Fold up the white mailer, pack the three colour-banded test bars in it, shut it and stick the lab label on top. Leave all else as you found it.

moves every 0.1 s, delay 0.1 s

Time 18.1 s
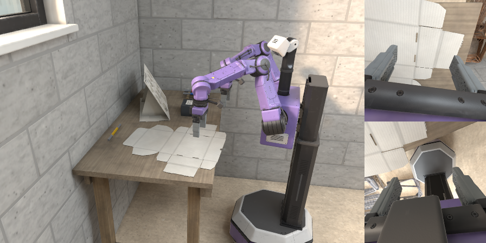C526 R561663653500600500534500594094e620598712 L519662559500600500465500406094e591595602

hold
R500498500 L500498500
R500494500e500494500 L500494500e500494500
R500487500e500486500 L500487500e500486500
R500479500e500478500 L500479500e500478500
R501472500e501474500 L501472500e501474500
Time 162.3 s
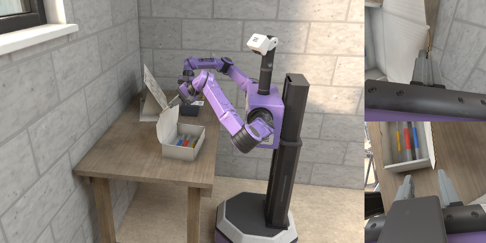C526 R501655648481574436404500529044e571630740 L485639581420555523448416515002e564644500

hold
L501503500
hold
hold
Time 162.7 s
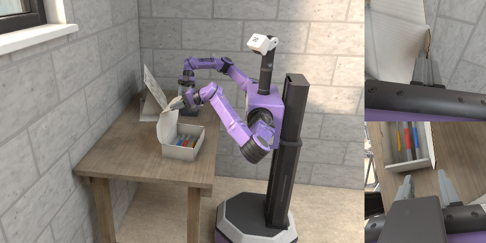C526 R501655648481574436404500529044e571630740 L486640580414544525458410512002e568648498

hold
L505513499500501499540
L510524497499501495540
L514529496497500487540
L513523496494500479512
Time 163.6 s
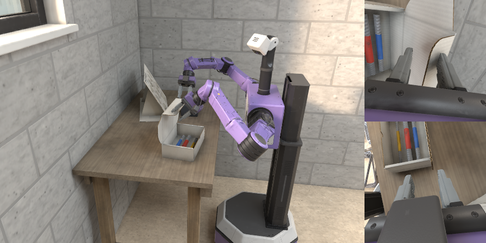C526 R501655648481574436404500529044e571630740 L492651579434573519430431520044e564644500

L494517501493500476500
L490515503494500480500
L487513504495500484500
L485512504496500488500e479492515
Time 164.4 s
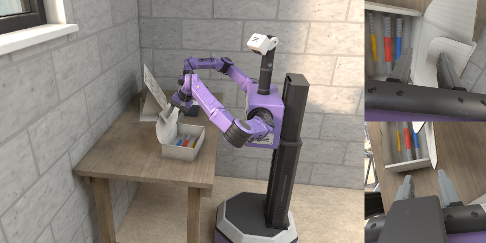C526 R501655648481574436404500529044e571630740 L488656580458590512414457525044e553637507

L538492454503501495500
L529491445508502490500
L507494441513504485500
L486498441518505480500
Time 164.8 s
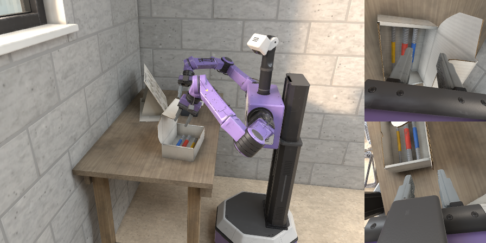C526 R501654648481574436404500529044e571630740 L498653563466592520411462524044e565645499

L470500444521506477500
R499501499 L461500450523507475500
R497503495 L454500468524507475500
R495505490 L450502488524507475500
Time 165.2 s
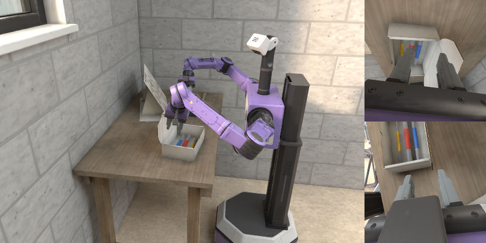C526 R501655647481574436404500529044e570629740 L486653546495589545405483524044e560643502

R492508487e488503491 L451505512521505478500e442482543
R491510485 L457508530518504482500
R491510484 L474513539512503489500
R491508483 L491516540507501494500
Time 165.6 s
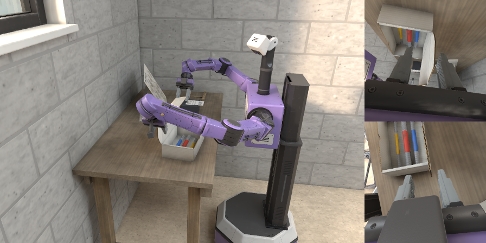C526 R497658643481575436404500528044e566630737 L472656553518576563404499528044e543638515

R494506487 L501513529
hold
L502503506
hold
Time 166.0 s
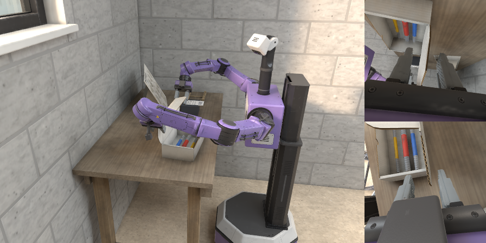C526 R496659639481574436404500528044e564630734 L472659560519574565404500528044e542640515

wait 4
R500500501
hold
R500500501
hold
hold
R497500500500499500460 L499500500499500500460
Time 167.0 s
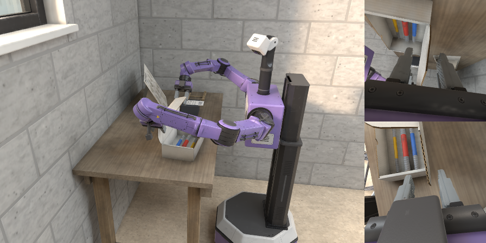C526 R496659640481574436404500529044e564630735 L472659560519574565404500528044e542640515

R495501500500499500460 L498499500499499500460
R495501499500499500464 L498499500499499500460
R498501499499501500500 L499500500500497500489
R504501497500512500500 L505501499500487500500
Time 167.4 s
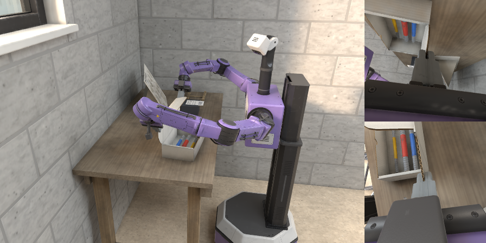C526 R495659640482574436404500528001e563630734 L472659560518574564404500527002e542640515

R510501494500525500500 L511500498500475499500
R515501490500539500500e528460499 L518501499500462499500
R518501485501548500500e531443482 L522501501500453499500
R518502481501554499500e532426457 L524501505500446499500
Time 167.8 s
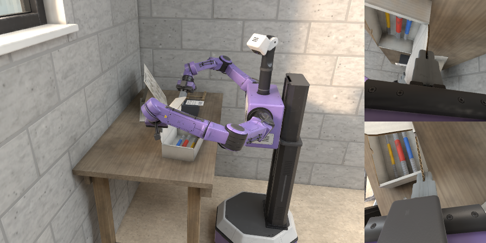C526 R498659638463574443416501555002e571620734 L475659559498575567400500497002e557645503

R516502478501557499500e534417428 L524501509500443499500
R512502476502558499500e533422405 L523501513500443500500
R508502477502554499500e522445402 L520502515500447500500
R504502483501538499500e510471429 L513501512500463500500
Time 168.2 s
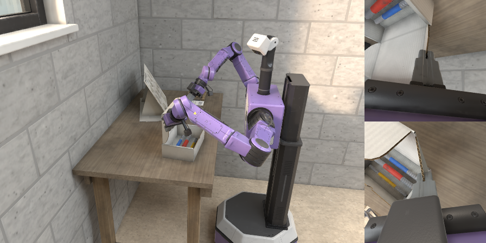C526 R503659632436574477468501595002e582594708 L483659562457574551423499436002e573654496

R501502491501520499500e501490463
R500502497500507499500e498498488 L502501503500494499500
hold
hold
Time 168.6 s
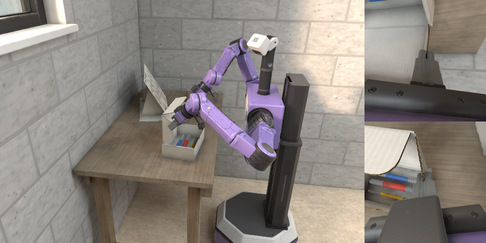C526 R504659628433574494492500600002e583592699 L485659565445574539441499419002e574655495

hold
hold
R502501489500492499540 L507501509500508499540
R504501479500484499540 L514501516500517499540
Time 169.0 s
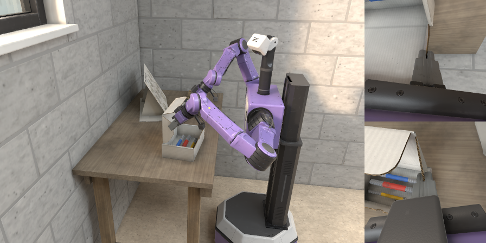C526 R504659628433574494491500600017e583592699 L486659565445574540441499420002e574655495

R505501477500473499527 L517501518500528499540
R504501483500465500500e475526542 L513501512500535499512
R502501489500462500500e471535551 L508501508500538499500
R501501496499462500500 L504501504500539499500
